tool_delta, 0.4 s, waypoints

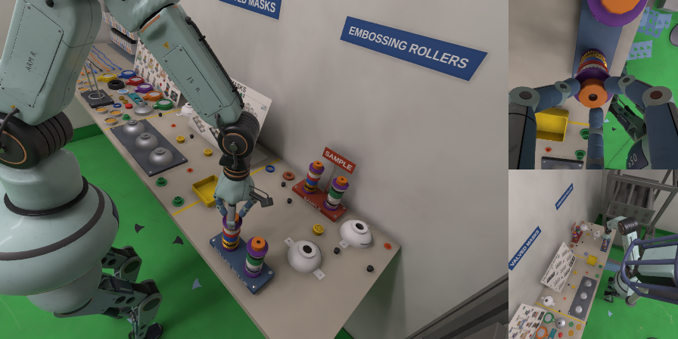R 4 525 425, 1 100 -1, -91 0 -42, 34, tips 0 -25 147, 22 10 147, -20 16 146. Base. Camera 678, 7 65 76, 99 -11 0

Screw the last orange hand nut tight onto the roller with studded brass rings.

R500500500500500500522t500489500i509508500m488503500 B500500500
